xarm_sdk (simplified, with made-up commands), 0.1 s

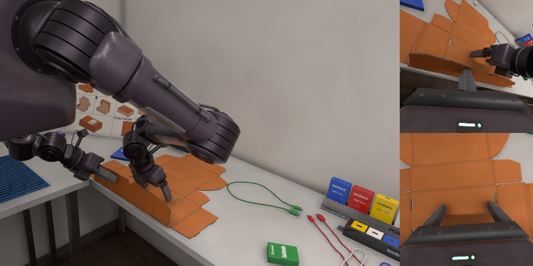R 432 -30 818, 44 0 -90, 0 -100 0, 100. L 335 71 858, 71 -33 -62, 2 -88 48, 0. Base. Camera -207 -679 1387, 74 57 -37, 63 -77 8
right.set_servo_cartesian([431.8, -29.7, 817.7, -180.0, -25.8, -0.1])
right.set_gripper_position(771)
left.set_servo_cartesian([334.5, 70.9, 857.6, 142.1, -38.1, 26.7])
left.set_gripper_position(0)
base.move(0.0, 0.0, 0.0)

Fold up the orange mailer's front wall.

right.set_servo_cartesian([429.8, -30.8, 806.5, -179.9, -25.0, 0.6])
right.set_gripper_position(774)
left.set_servo_cartesian([363.1, 76.1, 849.2, 141.0, -37.4, 27.4])
left.set_gripper_position(1)
base.move(0.0, -0.1, 0.0)
